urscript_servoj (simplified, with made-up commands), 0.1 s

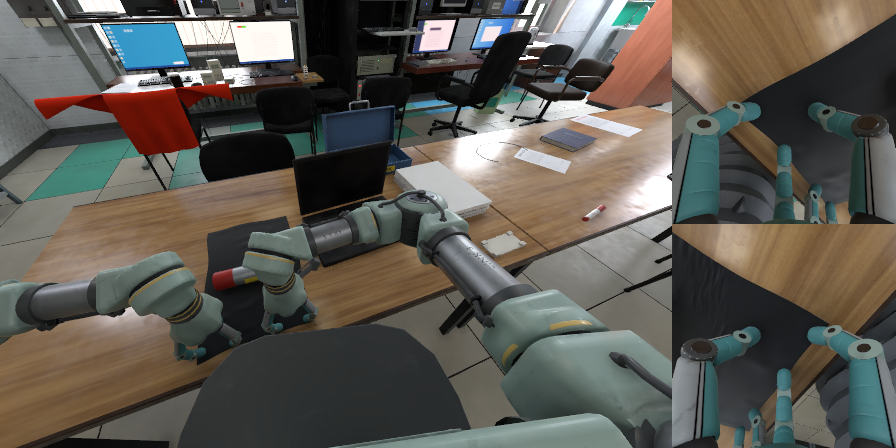R joints 77 2 -93 109 -139 110 60, 344 76 766, 0 0 -100, -98 -20 0, 59, tips 0 -37 147, 33 19 146, -32 19 146. L joints 68 58 -85 142 -144 110 59, 307 240 766, 0 0 -100, 98 20 0, 59, tips 0 38 146, 33 -19 146, -33 -19 146. Torso joints 266. Base. Head -6 45. Camera 106 -7 1304, 70 -8 -71, -10 -99 0
right: servoj([1.3468, 0.0330, -1.6318, 1.9059, -2.4299, 1.9280, 1.0517])
right: rq_move(149)
right: set_thumb([0.000, -0.037, 0.147])
right: set_index([0.033, 0.019, 0.146])
right: set_middle([-0.032, 0.019, 0.146])
left: servoj([1.1881, 1.0138, -1.4915, 2.4763, -2.5094, 1.9219, 1.0372])
left: rq_move(149)
left: set_thumb([0.000, 0.038, 0.146])
left: set_index([0.033, -0.019, 0.146])
left: set_middle([-0.033, -0.019, 0.146])
set_torso([0.266])
set_base([0.000, 0.000, 0.0000])
set_head([-0.1048, 0.7843])

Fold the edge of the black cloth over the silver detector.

right: servoj([1.3365, 0.0326, -1.6407, 1.8938, -2.4372, 1.9167, 1.0475])
right: rq_move(148)
right: set_thumb([0.000, -0.038, 0.147])
right: set_index([0.033, 0.019, 0.147])
right: set_middle([-0.033, 0.019, 0.147])
left: servoj([1.1722, 1.0137, -1.4980, 2.4654, -2.5194, 1.9082, 1.0351])
left: rq_move(148)
left: set_thumb([0.000, 0.038, 0.147])
left: set_index([0.033, -0.019, 0.147])
left: set_middle([-0.033, -0.019, 0.147])
set_base([0.000, 0.000, 0.0001])
